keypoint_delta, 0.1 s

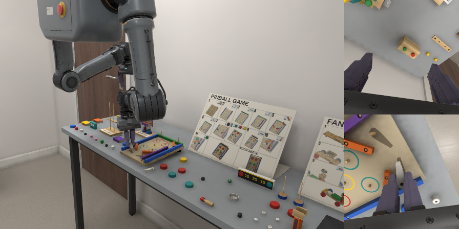R -175 478 1153, 5 100 5, -91 6 -42, 13. L -225 285 1528, 11 97 20, -94 3 33, 94. Base. Camera 536, 1 28 96, 100 -3 0

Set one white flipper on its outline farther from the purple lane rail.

R499503500489501496513499507
